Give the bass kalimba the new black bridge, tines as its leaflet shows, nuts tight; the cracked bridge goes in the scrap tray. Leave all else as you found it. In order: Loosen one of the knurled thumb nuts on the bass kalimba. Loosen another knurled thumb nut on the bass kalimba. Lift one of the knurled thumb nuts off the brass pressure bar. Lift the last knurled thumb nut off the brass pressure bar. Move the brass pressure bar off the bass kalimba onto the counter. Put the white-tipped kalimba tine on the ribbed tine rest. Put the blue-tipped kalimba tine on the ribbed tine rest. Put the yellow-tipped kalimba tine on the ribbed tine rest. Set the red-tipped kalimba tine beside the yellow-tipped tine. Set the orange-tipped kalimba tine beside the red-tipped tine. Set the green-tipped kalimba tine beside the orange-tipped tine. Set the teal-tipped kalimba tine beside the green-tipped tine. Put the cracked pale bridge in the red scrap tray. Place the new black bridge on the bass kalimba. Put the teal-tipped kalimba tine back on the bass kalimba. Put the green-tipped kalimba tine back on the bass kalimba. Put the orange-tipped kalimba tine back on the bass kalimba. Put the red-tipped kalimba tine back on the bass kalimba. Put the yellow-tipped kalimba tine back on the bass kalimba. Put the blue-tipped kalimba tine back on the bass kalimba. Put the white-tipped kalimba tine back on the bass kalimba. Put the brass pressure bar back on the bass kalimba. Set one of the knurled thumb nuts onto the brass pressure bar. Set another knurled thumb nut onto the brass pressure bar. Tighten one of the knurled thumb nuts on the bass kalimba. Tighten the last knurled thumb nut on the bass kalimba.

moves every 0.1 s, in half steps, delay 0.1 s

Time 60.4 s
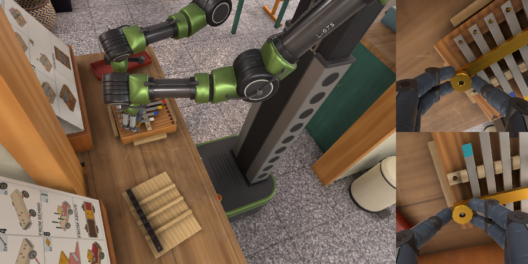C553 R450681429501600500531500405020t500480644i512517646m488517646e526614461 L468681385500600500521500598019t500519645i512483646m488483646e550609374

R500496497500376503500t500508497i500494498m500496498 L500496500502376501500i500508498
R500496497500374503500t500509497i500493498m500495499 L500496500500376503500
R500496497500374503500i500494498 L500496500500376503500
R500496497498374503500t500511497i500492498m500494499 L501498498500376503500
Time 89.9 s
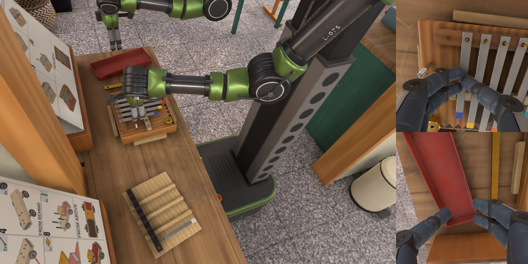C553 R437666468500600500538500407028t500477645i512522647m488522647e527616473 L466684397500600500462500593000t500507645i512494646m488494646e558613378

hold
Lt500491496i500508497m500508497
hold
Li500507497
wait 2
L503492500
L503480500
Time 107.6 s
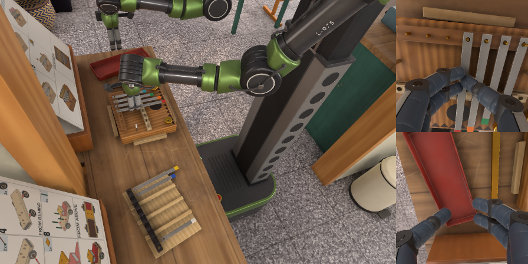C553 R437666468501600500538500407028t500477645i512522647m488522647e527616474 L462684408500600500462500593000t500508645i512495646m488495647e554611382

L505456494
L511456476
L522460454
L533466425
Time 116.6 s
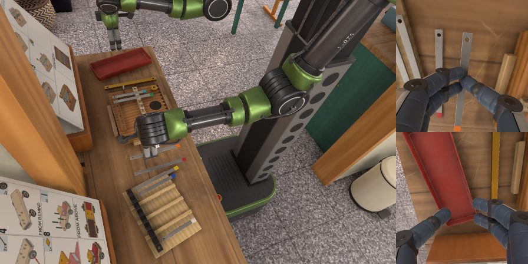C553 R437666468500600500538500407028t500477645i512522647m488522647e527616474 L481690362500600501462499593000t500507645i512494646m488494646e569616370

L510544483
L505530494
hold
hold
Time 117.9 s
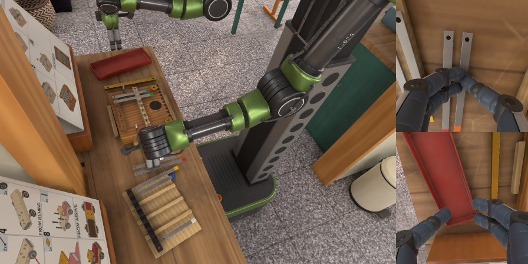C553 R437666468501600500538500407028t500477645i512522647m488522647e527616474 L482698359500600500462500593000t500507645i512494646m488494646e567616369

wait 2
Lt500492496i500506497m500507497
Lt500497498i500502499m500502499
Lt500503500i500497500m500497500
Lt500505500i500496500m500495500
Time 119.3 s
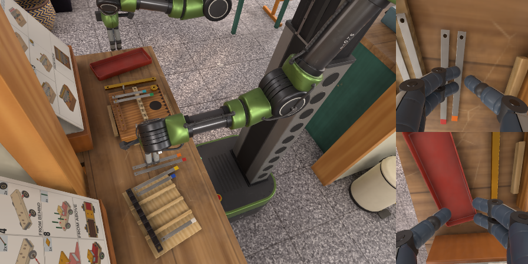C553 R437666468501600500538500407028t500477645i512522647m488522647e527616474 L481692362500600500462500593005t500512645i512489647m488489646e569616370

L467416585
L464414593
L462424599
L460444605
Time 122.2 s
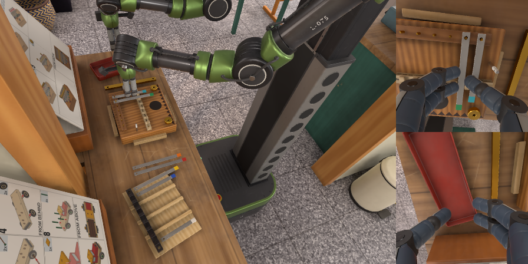C553 R437666468501600500538500407028t500477645i512522647m488522647e527616474 L458678418500600500462500593005t500512645i512489647m488489646e548608386

L503532500
L504528498
L504518498
hold
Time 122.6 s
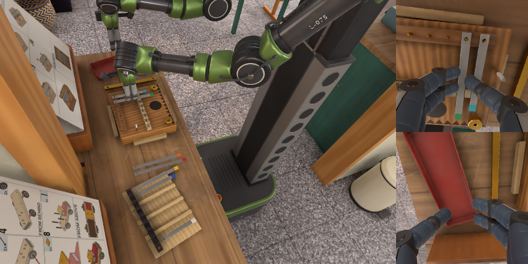C553 R437666468501600500538500407028t500477645i512522647m488522647e527616474 L458683418500600500462500593005t500512645i512489647m488489646e547608386

hold
Lt500496500i500505500m500504500
Lt500495500i500506500m500505500
Lt500495500i500506499
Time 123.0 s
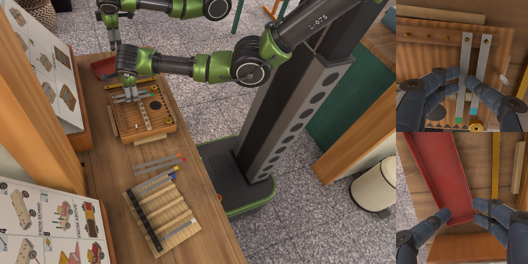C553 R437666468501600500538500407028t500477645i512522647m488522647e527616474 L458684418500600500462500593004t500511646i512490647m488490646e547607386

Lt500499500i500502499m500501500
Lt500496498i500505498m500503499
Lt500493497i500507498m500505498
Lt500492496i500507497m500506497
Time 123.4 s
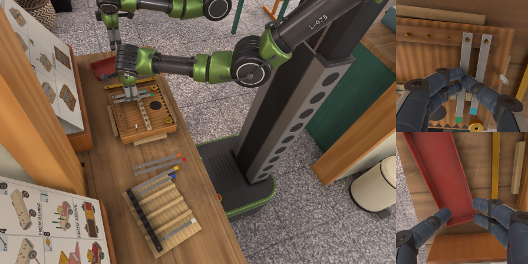C553 R437666468501600500538500407028t500477645i512522647m488522647e527616474 L458684418500600500462500593000t500507645i512494647m488494646e547607386

L503500500t500491496i500508497
Lm500507497
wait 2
L503490500
L503480500
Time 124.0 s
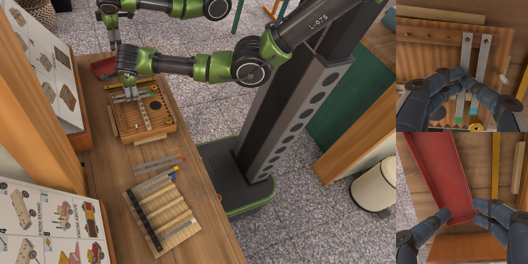C553 R437666468501600500538500407028t500477645i512522647m488522647e527616473 L458684418500600500462500593000t500507645i512495647m488494646e547608386

L503466500
L505458494
L511458478
L518464459
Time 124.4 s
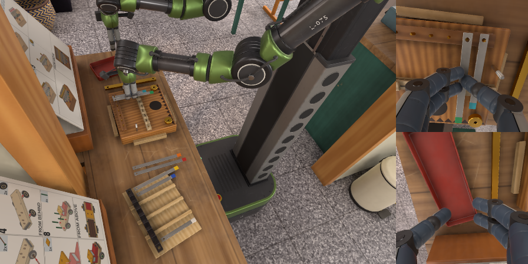C553 R437666468501600500538500407028t500477645i512522647m488522647e527616474 L458681418500600500462500593000t500507645i512495647m488494646e548608386

L529472434
L539478410
L546482390
L552482379
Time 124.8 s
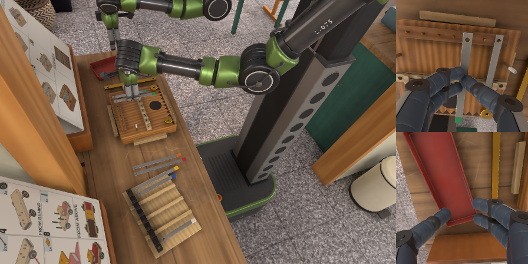C553 R437666468501600500538500407028t500477645i512522647m488522647e527616474 L461676410500600500462500593000t500507645i512495647m488494646e554611383

L553486375
L554492376
L550506385
L546522394
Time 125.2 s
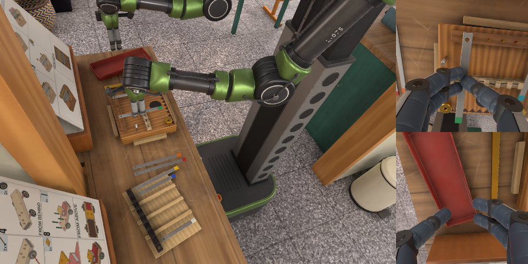C553 R437666468501600500538500407028t500477645i512522647m488522647e527616474 L469674391500600501462499593000t500507645i512495647m488494646e563615377

L542548406
L537570413
L535584422
L531584431
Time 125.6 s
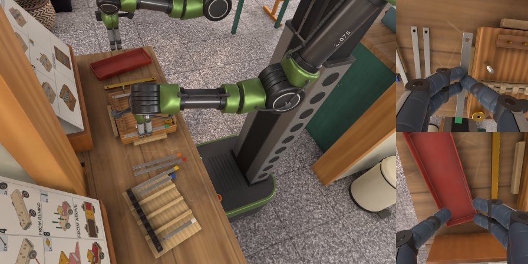C553 R437666468501600500538500407028t500477645i512522647m488522647e527616474 L476681374500600501462499593000t500507645i512495647m488494646e568616372

L525574446
L518562461
L511550478
L507542490
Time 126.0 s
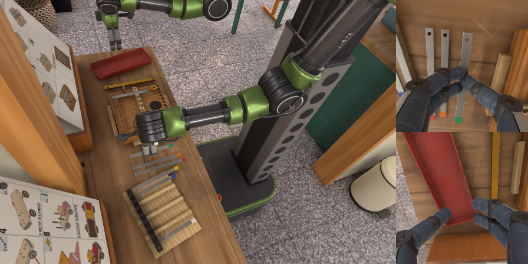C553 R437666468500600500538500407028t500477645i512522647m488522647e527616474 L480692366500600501462499593000t500507645i512495647m488494646e568616371

L504528495
hold
hold
hold
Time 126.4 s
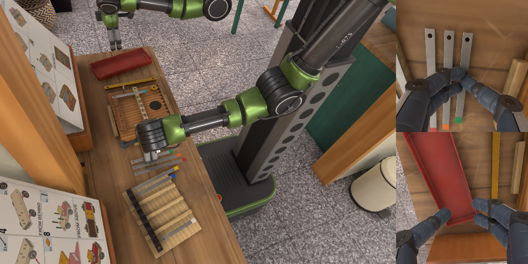C553 R437666468500600500538500407028t500477645i512522647m488522647e527616474 L480698364500600500462500593000t500507645i512495647m488494646e566616370

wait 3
L502498501
hold
hold
L502500501t500492496m500505497
Lt500497498i500502498m500501499
Lt500502500i500497499m500497500
Lt500504501i500495500m500495501
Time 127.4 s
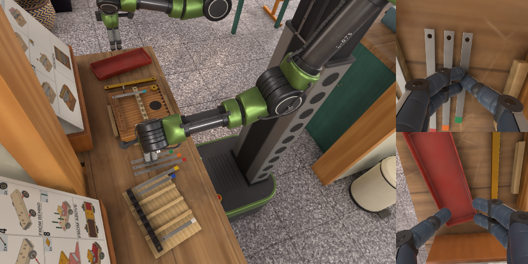C553 R437666468500600500538500407028t500477645i512522647m488522647e527616473 L480698364500600500462500593000t500507645i512494647m488494646e566616370

L502498501t500505501i500495500
hold
L502490501m500499500
L502474501
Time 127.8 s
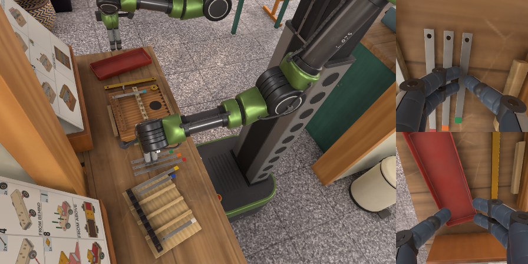C553 R437666468501600500538500407028t500477645i512522647m488522647e527616474 L480698364500600500462500593004t500511646i512490646m488490647e566616370

L498454513
L491434528
L483418550
L476406567
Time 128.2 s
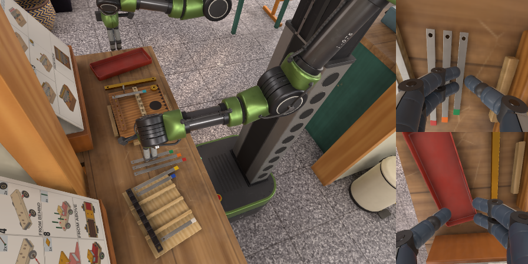C553 R437666468501600500538500407028t500477645i512522647m488522647e527616474 L479692366500600500462500593005t500512646i512489646m488490647e568616371

L471406580
L469414586
L466436594
L460460605
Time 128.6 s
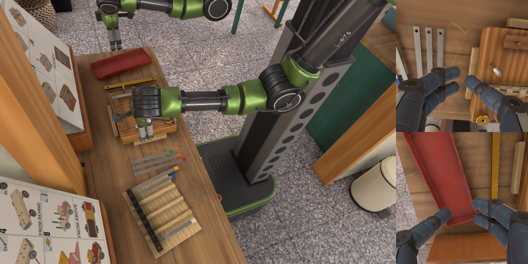C553 R437666468501600500538500407028t500477645i512522647m488522647e527616474 L475678377500600500462500593005t500512646i512489646m488490647e567616374

L458484618
L455498626
L454506630
L451510630
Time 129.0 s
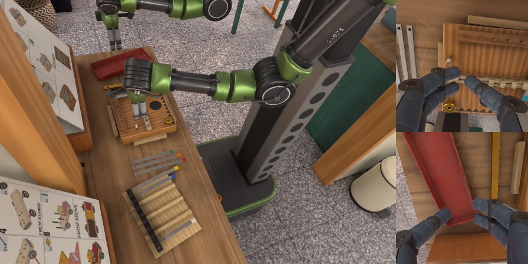C553 R437666468500600500538500407028t500477645i512522647m488522647e527616473 L468674394500600500462500593005t500512646i512489646m488490647e561614378

L453510627
L457510615
L466508597
L475506574
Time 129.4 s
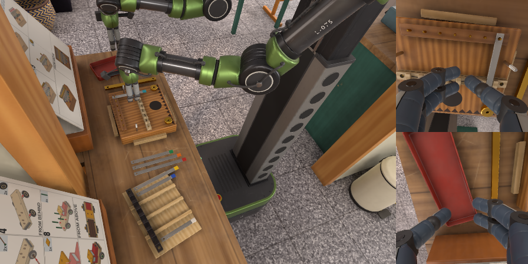C553 R437666468500600500538500407028t500477645i512522647m488522647e527616474 L459676416501600500462500593005t500512646i512489646m488490647e550609386

L484502548
hold
hold
L502498501
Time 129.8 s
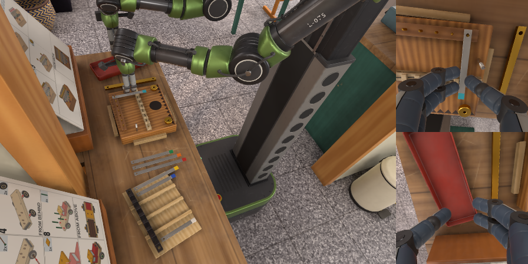C553 R437666468501600500538500407028t500477645i512522647m488522647e527616474 L456677424500600500462500593005t500512646i512489646m488490647e547607388

hold
hold
L503498500
hold
L504498498
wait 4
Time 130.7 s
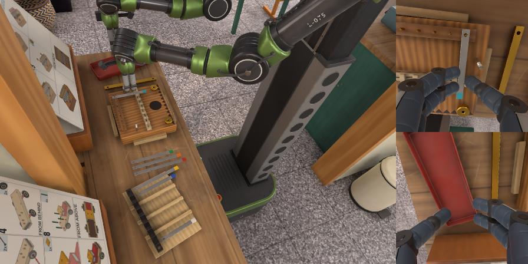C553 R437666468501600500538500407028t500477645i512522647m488522647e527616474 L456677424500600500462500593005t500512646i512489646m488490647e547607388

L503510500
L503520500
L503530500500498500500
L503532500
L504532498
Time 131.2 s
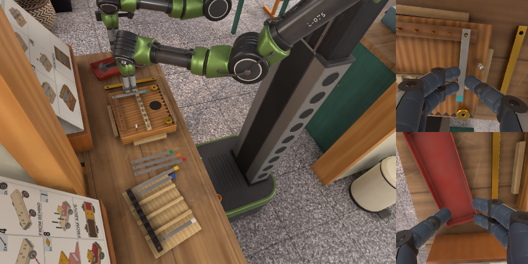C553 R437666468501600500538500407028t500477645i512522647m488522647e527616474 L456680424500600500462500592005t500512646i512489646m488490647e546606389

L504528498500500500500
L503518500
hold
L501502498
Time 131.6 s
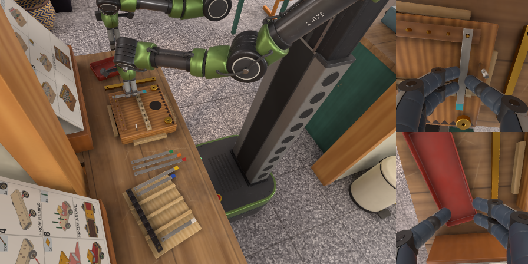C553 R437666468501600500538500407028t500477645i512522647m488522647e527616474 L457684424501600500462500592005t500512646i512489646m488490647e545606389

Lt500495500i500504500m500504500
Lt500494500m500505500
Lt500494500i500504500m500505500
Li500505500m500504499
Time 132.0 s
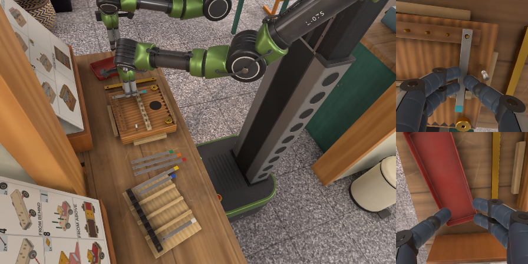C553 R437666468501600500538500407028t500477645i512522647m488522647e527616474 L456684424500600500462500592000t500508646i512492646m488492647e545606389

Lt500496498i500502499
Lt500493496i500504498m500506497
Lt500490495i500507497m500508497
hold
Lm500508497
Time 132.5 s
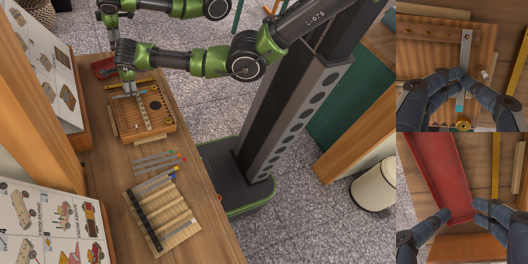C553 R437666468501600500538500407028t500477645i512522647m488522647e527616473 L456684424500600500462500592000t500506645i512493646m488493647e545606389

hold
hold
R506500492500494500500 L503490500
R510502483500486500500 L503480500
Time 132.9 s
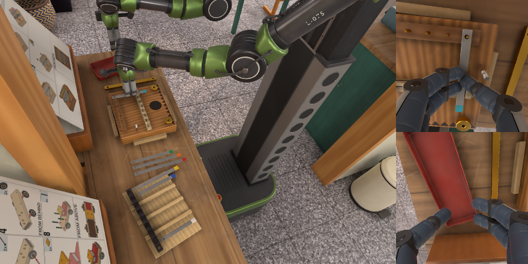C553 R437666468501600500538500407028t500477645i512522647m488522647e527616473 L456684424500600500462500592000t500506645i512493647m488493647e545606389

R518506469500476500500 L504466498
R526508457499468502500 L505456494
R534510448499460502500 L512458477
R537512440499454502500 L520466455
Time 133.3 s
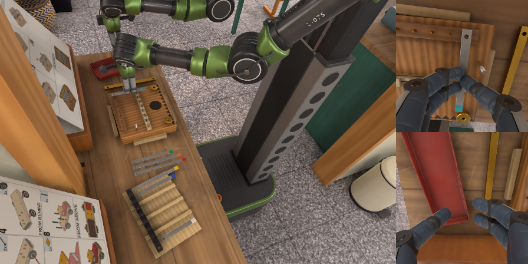C553 R440667463500600500549500413028t500477645i512522647m488522647e530617473 L456680424500600500462500592000t500506645i512493647m488493647e546606388

R536512437499450502500 L532476427
R537514436500450500500 L542480402
R539514434500448500500 L549482382
R539514434500448500500 L554484373
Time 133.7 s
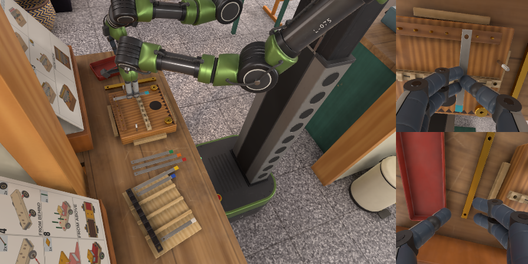C553 R445669454500600500570500429028t500477645i512522647m488522647e537618474 L461676413500600500462500592000t500506645i512493647m488493647e552610384

R539514434499448502500 L556486370
R539514437499450502500 L556488370
R537512436499450502500 L553496378
R537512436499448502500 L548510388
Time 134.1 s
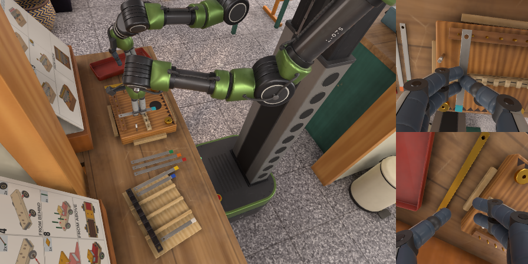C553 R452672442500600500589500454028t500477645i512522647m488522647e544619475 L470673390500600501462499592000t500506645i512493647m488493647e564615376

R537508436500448500500 L540536408
R537508436498448499500 L533562422
R537504436498448499500 L529584434
R537506436497448500500 L526592442
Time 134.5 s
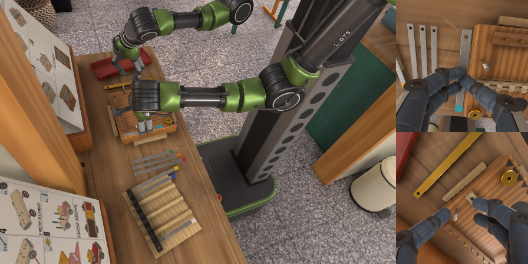C553 R456673433500600501597500478028t500477645i512522647m488522647e546620476 L475679377500600501462500592000t500506645i512493647m488493647e567616374

R537508436497450500500 L522584454
R539514437499450502500 L517572467
R539518437500450500500 L510556483
R538522438498450499500 L506546492
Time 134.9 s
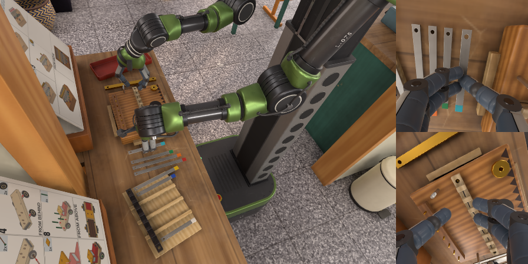C553 R463675422500600500600500509028t500477645i512522647m488522647e549620477 L479694370500600501462500592000t500506645i512493647m488493647e567616372

R533522442498452499500 L502530497
R530520450498458499500
R524516461500466500500
R519510471499476502500
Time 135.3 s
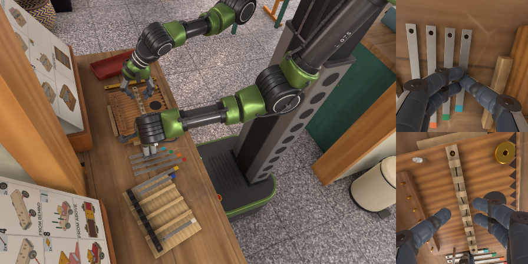C553 R468679413500600500595500532028t500477645i512522647m488522647e549620477 L479698369500600500462500592000t500506645i512493647m488493647e566616371

R513506482
hold
R504500498498498499500
hold
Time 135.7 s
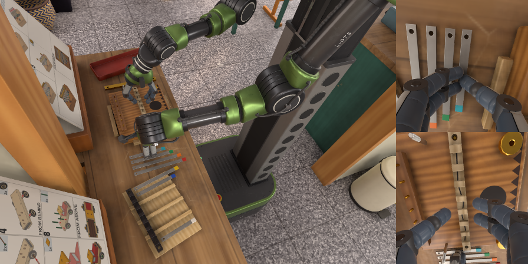C553 R469679411499600500593501537028t500477645i512522647m488522647e549620477 L479698369500600500462500592000t500506645i512493647m488493647e566616371

hold
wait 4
L500500503
hold
hold
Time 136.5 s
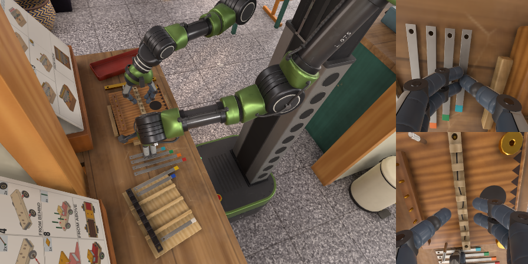C553 R469679411500600499593500538028t500477645i512522647m488522647e549620477 L479698370500600500462500592000t500506645i512493647m488493647e566616371

hold
R501512498 Lm500508496
R501522496502498501500 L502498501t500495497i500504497m500505497
R501532496 L503484500t500501499i500500499m500500499
R502534497 L504470495500502500500t500505500i500497499m500497499
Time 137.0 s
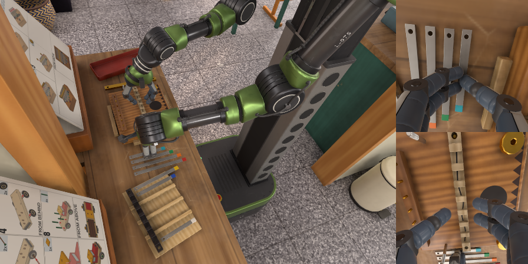C553 R469681411500600500593500538028t500477645i512522647m488522647e549620477 L479698370500600500462500592000t500506645i512493647m488493647e566616371

R503532500500500500500 L502464484499510502500t500506501i500496501m500496500
R503528500t500504500i500496500m500496500 L506470472497520500500t500506501i500495501m500495501
R502520501t500505500i500495500m500495500 L505478456496532502500t500512501i500488501m500488501
Ri500495500m500495500 L506484442494540501500t500512500i500488500m500488500
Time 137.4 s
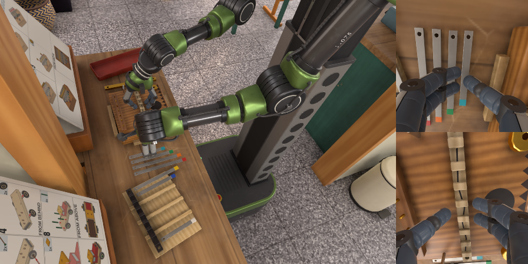C553 R469686410500600500592500538025t500479645i512521647m488521647e548620476 L479693367500600499467501595006t500512646i512489647m488489647e566616371

R502504501t500505500i500495500m500495500 L505488432494546501500
Rt500505500i500495500m500495500 L507488426494550501500
Ri500495500m500495500 L509490424494552501500
Rt500505500i500498500m500495500 L507488423493552502500
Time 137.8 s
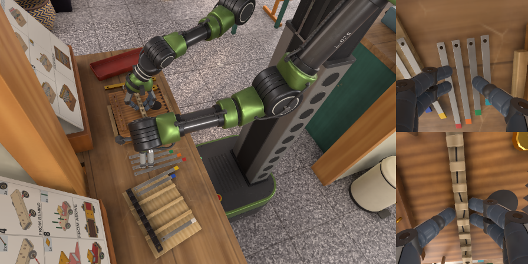C553 R469687410500600500592500538015t500484645i512516647m488516647e548620476 L479691358499600497488503599027t500523646i512479647m488479646e562614368

Rt500503499i500497499m500498499 L507488423493552502500
Rt500508496i500494497m500494497 L507488423492552501500
Rt500512494i500490496m500491496 L507488423493552500500
Rm500490496 L509488424493552500500
